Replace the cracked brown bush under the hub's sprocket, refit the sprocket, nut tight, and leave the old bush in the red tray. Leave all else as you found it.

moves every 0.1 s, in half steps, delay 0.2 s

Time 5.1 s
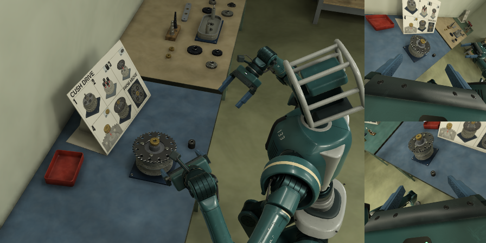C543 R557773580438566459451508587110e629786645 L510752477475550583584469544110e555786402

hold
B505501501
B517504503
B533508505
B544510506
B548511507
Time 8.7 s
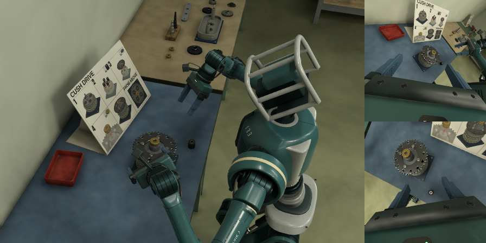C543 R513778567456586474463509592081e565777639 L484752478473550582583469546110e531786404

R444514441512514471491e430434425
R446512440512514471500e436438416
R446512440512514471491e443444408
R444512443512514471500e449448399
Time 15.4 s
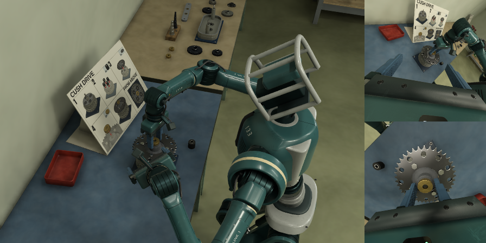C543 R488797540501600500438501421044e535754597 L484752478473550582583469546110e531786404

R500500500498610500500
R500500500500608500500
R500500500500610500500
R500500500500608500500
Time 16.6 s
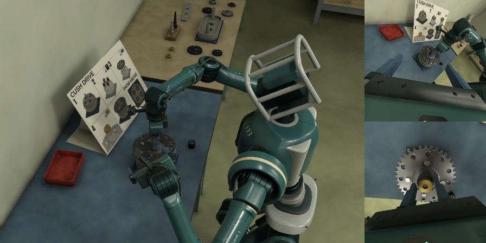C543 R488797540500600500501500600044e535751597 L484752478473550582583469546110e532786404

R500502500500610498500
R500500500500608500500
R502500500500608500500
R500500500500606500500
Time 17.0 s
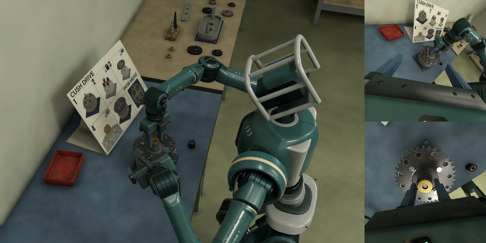C543 R488797540500600500575500567044e535750597 L484752478473550582583469546110e531786404

R500500500500588500500
R500500500498566500500
R500500500498536500500
hold
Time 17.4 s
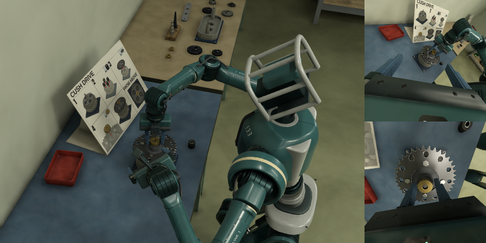C543 R488797540500600500600500497044e535749597 L484752478473550582583469546110e531786404

hold
R500500500500498500460
R500500500500500500460
R500500500500500500460
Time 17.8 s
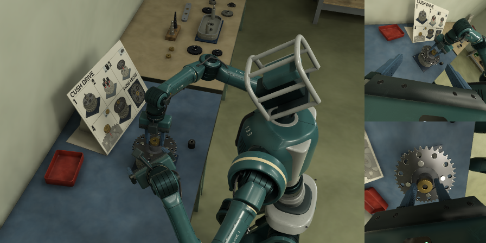C543 R488797540500600500598500481044e536749598 L484752478473550582583469546110e531786404

R502500500500500498464
R502500500500492498500
R502500500502454500500
R502500500502414500500
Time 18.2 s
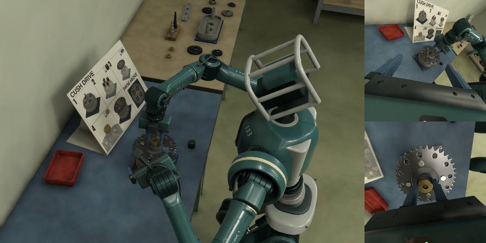C543 R488797540500600500598500482035e536749598 L484752478473550582583469546110e531786404

R502500500500394500500
R502500500500388500500
R502500500500390500500
R502500500500390502500
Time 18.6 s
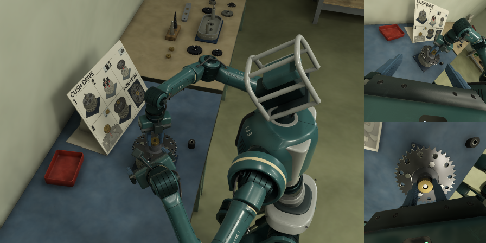C543 R488797540500600500590500544035e535750597 L484752478473550582583469546110e531786404

R502500500500390502500
R502500500500388502500
R502500500500388500500
R502500500500390500500
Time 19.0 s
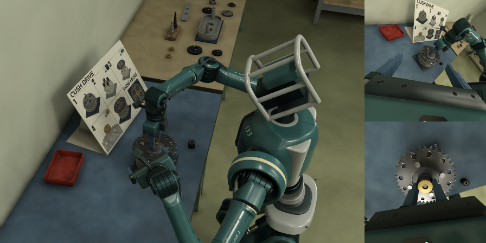C543 R488797540500600500528500596035e535751597 L484752478473550582583469546110e532786404

R502500500500390500500
R502500500500390502500
R502500500500388502500
R500500500502390502500
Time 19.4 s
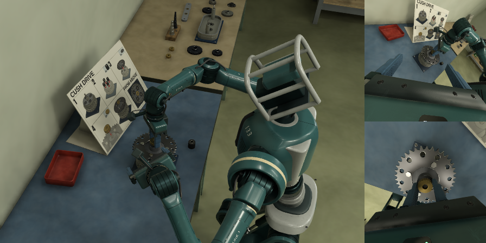C543 R488797540500600500447500585035e535752597 L484752478473550582583469546110e531786404

R500500500502390502500
R500500500502388502500
R500500500500388502500
R500500500500390502500
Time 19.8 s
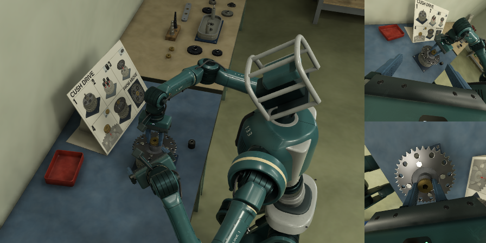C543 R488797540500600500402500518035e535753597 L484752478473550582583469546110e532786404

R500500500500390502500
R500500500500390502500
R500500500500390502500
R500500500500390502500
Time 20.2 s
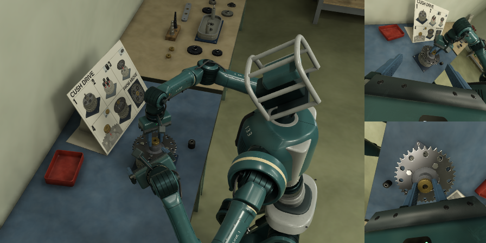C543 R488797540500600500421500439035e535754597 L484752478473550582583469546110e532786404

R500500500500390502500
R500500500500390500500
R500500500500392500500
R500500500500400500500
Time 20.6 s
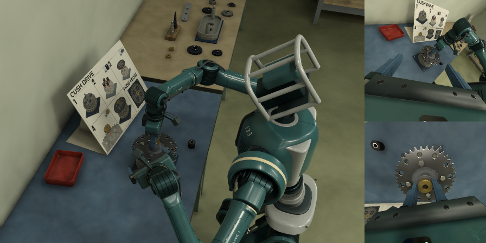C543 R488796540500600500492500400035e535754597 L484752478473550582583469546110e531786404

R500500500500436500500
R500500500500476500510
R500500500500496500509
hold
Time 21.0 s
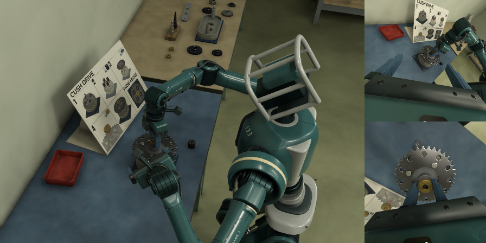C543 R488796540500600500549500413036e534755597 L484752478473550582583469546110e531786404

hold
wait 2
R500500500500526500500
R500500500500554500500
R500500500500578500500
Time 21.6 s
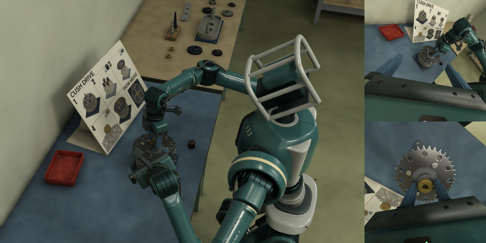C543 R488796540500600500549500413044e534755597 L484752478473550582583469546110e531786404

R500500500498598500500
R500500500498606500500
R500500502500608500500
R502500500500608498500
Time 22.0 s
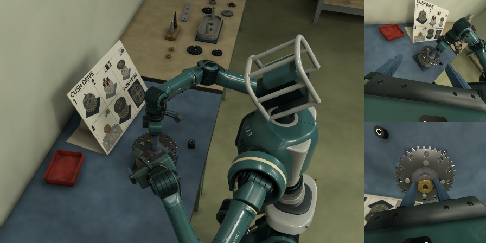C543 R488796540500600500495500400044e535754597 L484752478473550582583469546110e532786404

R502498500500610498500
R500498500500610500500
R500500500500610500500
R500500500498608500500
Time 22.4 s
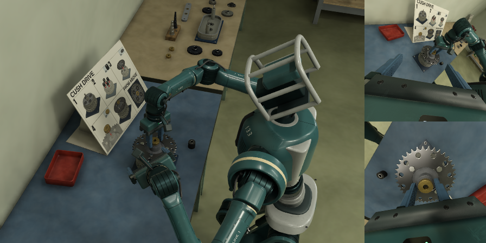C543 R488796540500600500424500436044e535753597 L484752478473550582583469546110e532786404

R500500500500608500500
R500500500500610500500
R500500500500610500500
R500500500498610500500e498504498
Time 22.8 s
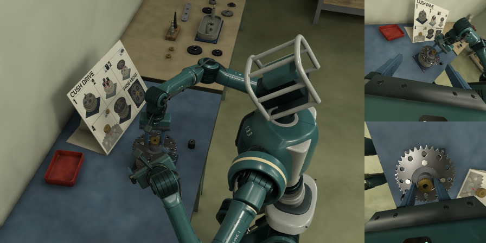C543 R488796540500600500401500513044e535752597 L484752478473550582583469546110e531786404

R500500500498608500500
R500502500500608498500
R500500500500610498500
R500500500500610500500
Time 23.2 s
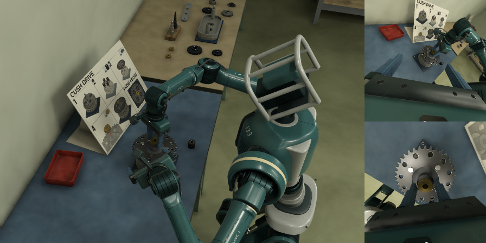C543 R488796540500600500443500582044e535752597 L484752478473550582583469546110e531786404

R500500500500610500500
R500500500500608500500
R500500500500608500500
R500500500500610498500
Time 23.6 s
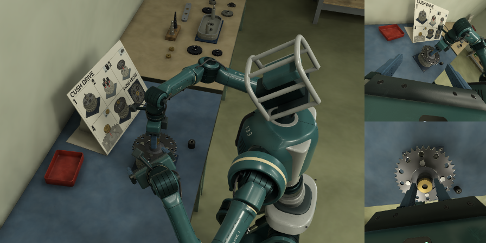C543 R488796540500600500522500598044e535751597 L484752478473550582583469546110e531786404

R500500500498610498500
R500500500500608500500
R500500500500604500500
R502500498500588500500
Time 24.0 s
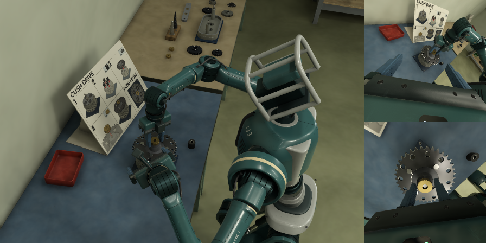C543 R488796540500600500587500550044e535750597 L484752478473550582583469546110e531786404

R500500500500564500500
R500500500500534500500
hold
hold
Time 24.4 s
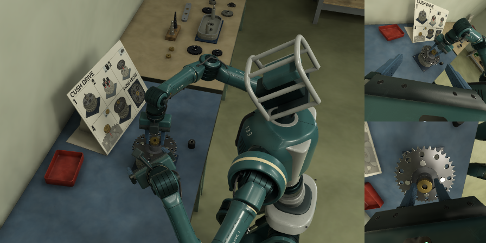C543 R488796540500600500599500486044e536748597 L484752478473550582583469546110e531786404

R500500500500500500460
R500500500500500500460
R500500500500500500461
hold
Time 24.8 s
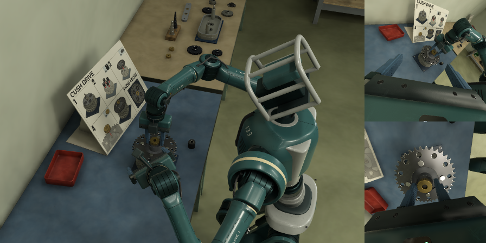C543 R488796540500600500598500481039e536748597 L484752478473550582583469546110e531786404

R502500500500492498500
R502500500500454498500
R502500500500412500500
R502500502500394500500
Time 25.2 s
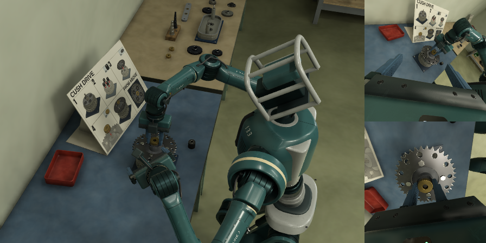C543 R488796540500600500599500483035e536748597 L484752478473550582583469546110e531786404

R502500502500390500500
R502500502500390500500
R502500500502390500500
R502500500502390502500
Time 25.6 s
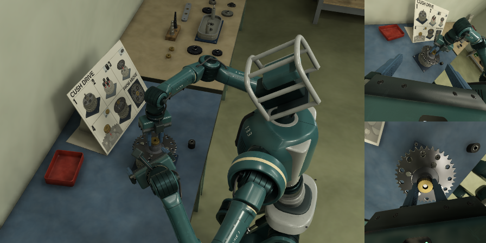C543 R488796540500600500585500553035e535750598 L484752478473550582583469546110e531786404

R502498502500390502500
R502498502500390500500
R502498502502390500500
R502498502502388500500
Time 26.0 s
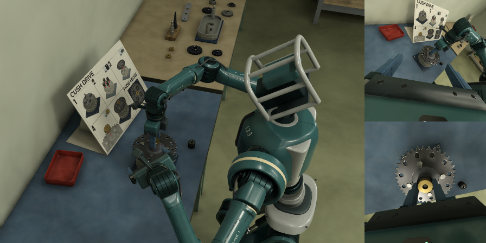C543 R488796540500600500517500598035e535751597 L484752478473550582583469546110e531786404

R502498502500390500500
R502498502500390502500
R502498502502390502500
R502500502502390502500
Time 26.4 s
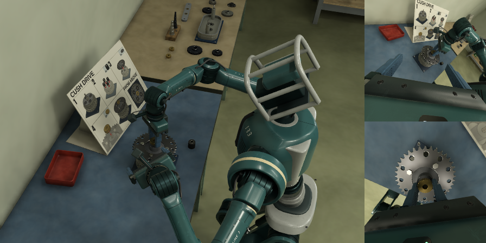C543 R488796540500600500439500579035e535752597 L484752478473550582583469546110e531786404

R502500500502390502500
R502500500502390502500
R502500500500390502500
R502498502500388500500
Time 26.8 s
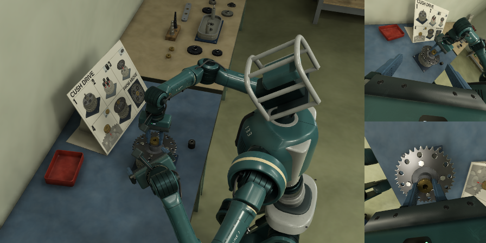C543 R488796540500600500400500508035e535753597 L484752478473550582583469546110e531786404

R502498502500388500500
R502498500500390500500
R502498500500390502500
R502498500500390502500
